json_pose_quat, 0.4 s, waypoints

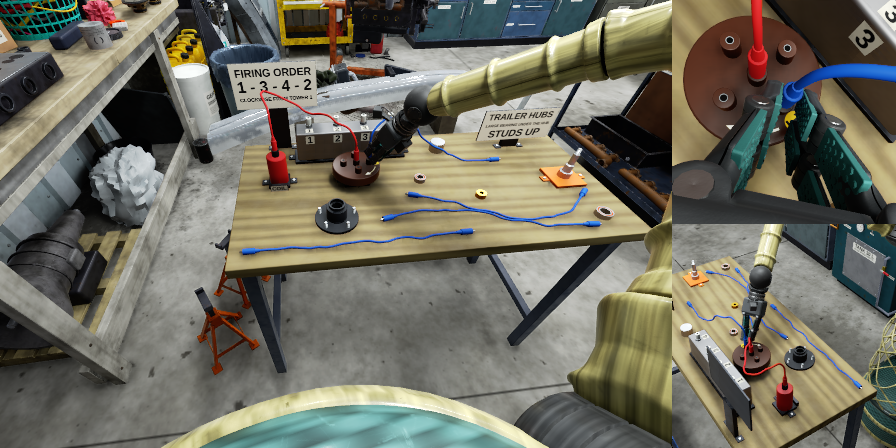R 846 -364 103, 51 22 -83, 40 -92 0, 15. Base. Camera 126 -24 619, 67 -20 -72, -29 -96 0
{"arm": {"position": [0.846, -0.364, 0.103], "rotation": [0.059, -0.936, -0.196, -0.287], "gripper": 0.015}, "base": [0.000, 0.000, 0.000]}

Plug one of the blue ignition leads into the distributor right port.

{"arm": {"position": [0.846, -0.364, 0.078], "rotation": [0.056, -0.942, -0.197, -0.266], "gripper": 0.000}}
